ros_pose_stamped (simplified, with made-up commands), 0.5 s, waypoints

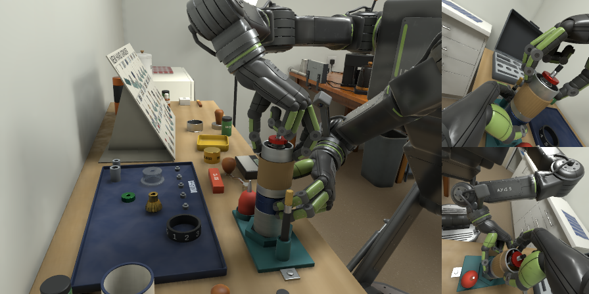R 520 24 165, 0 -1 -100, -67 74 -1, 46, tips 15 15 124, 24 76 125, 6 76 125, -10 42 56, -22 42 51. L 519 25 73, 90 -22 -38, -24 -97 0, 47, tips 16 -15 125, 24 -77 125, 7 -78 125, -10 -42 56, -22 -42 51. Base. Camera 859 405 350, -49 -80 -35, -86 51 3
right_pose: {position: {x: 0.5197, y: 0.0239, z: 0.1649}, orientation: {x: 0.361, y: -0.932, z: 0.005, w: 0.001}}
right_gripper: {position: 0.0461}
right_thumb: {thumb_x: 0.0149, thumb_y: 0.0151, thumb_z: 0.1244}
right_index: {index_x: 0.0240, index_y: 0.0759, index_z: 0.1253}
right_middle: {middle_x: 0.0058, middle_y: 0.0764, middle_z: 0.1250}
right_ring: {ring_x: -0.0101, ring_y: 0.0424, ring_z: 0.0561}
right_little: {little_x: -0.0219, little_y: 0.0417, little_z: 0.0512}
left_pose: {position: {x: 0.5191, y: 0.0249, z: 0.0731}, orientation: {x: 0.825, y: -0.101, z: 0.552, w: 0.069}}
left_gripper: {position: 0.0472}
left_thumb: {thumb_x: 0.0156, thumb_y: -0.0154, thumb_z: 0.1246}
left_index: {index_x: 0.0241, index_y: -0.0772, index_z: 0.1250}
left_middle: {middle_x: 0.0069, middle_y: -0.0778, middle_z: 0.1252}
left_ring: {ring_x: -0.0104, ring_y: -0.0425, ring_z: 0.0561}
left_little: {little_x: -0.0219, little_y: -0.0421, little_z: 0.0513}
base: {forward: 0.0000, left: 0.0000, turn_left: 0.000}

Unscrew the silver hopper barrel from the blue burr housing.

right_pose: {position: {x: 0.5199, y: 0.0226, z: 0.1653}, orientation: {x: -0.069, y: -0.998, z: 0.004, w: -0.003}}
right_gripper: {position: 0.0551}
right_thumb: {thumb_x: 0.0159, thumb_y: 0.0110, thumb_z: 0.1244}
right_index: {index_x: 0.0240, index_y: 0.0810, index_z: 0.1252}
right_middle: {middle_x: 0.0058, middle_y: 0.0815, middle_z: 0.1250}
right_ring: {ring_x: -0.0100, ring_y: 0.0404, ring_z: 0.0642}
right_little: {little_x: -0.0210, little_y: 0.0394, little_z: 0.0575}
left_pose: {position: {x: 0.5187, y: 0.0242, z: 0.0713}, orientation: {x: 0.826, y: -0.105, z: 0.550, w: 0.068}}
left_gripper: {position: 0.0323}
left_thumb: {thumb_x: 0.0162, thumb_y: -0.0466, thumb_z: 0.1173}
left_index: {index_x: 0.0220, index_y: -0.0597, index_z: 0.1211}
left_middle: {middle_x: 0.0061, middle_y: -0.0613, middle_z: 0.1206}
left_ring: {ring_x: -0.0102, ring_y: -0.0424, ring_z: 0.0562}
left_little: {little_x: -0.0212, little_y: -0.0412, little_z: 0.0520}
base: {forward: 0.0001, left: 0.0003, turn_left: 0.000}
